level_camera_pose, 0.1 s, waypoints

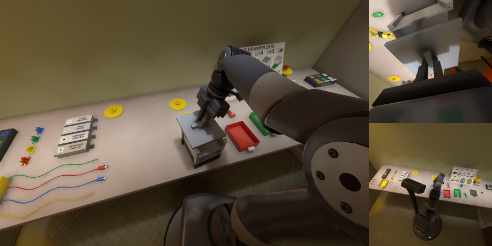R 60 394 330, -31 94 -14, 40 0 -91, 15. Base. Camera 613, 0 77 64, 100 0 0
R515599332469594486540500409015 B500500500

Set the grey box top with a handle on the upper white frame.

R516599333469594486541500409000
